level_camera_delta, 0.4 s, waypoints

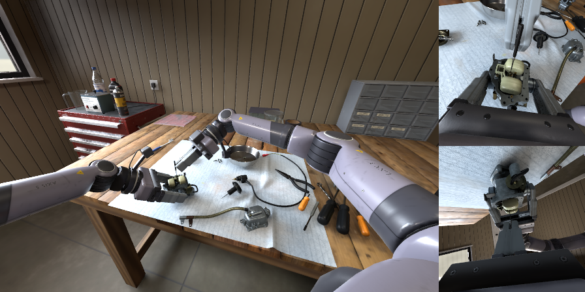R -120 285 411, -72 55 -43, 50 -2 -87, 3. L -137 362 392, 71 57 41, 50 0 -87, 81. Camera 402, 0 47 88, 100 0 0

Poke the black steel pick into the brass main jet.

R500506500500500500502 L500500500500500500490
